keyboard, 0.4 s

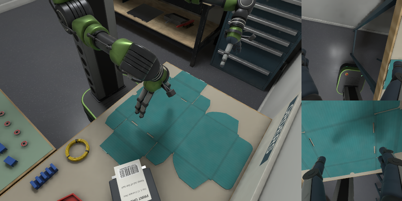R 25 548 431, 0 100 0, -74 0 -68, 126, tips 0 -75 146, 12 74 147, -12 74 147. L 385 583 716, 7 96 -28, -61 -18 -77, 126, tips 0 103 127, 12 -102 129, -12 -102 129. Base. Camera 1447, 1 78 62, 100 -2 0

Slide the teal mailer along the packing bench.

R> d2 f21 L> d2 f15 w2
